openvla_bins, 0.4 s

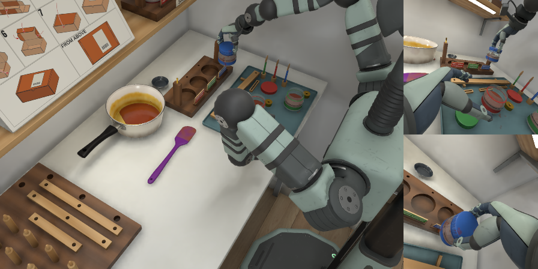R 96 -316 1350, -2 65 76, -64 -60 49, 56, tips 13 6 105, 20 74 105, 5 75 105, -8 36 47. L 156 -70 1232, 46 -32 83, 85 42 -31, 81, tips 13 7 104, 20 -86 105, 5 -86 105, -9 -34 55. Base. Camera 971, 3 -65 -76

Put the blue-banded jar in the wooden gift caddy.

91 130 173 127 132 131 130 128 128 128 128 128 128 128 128 128 128 128 128 127 128 128 128 128 128 255 128 128 128 128 128 128 128 128 128 128 128 128 128 128 128
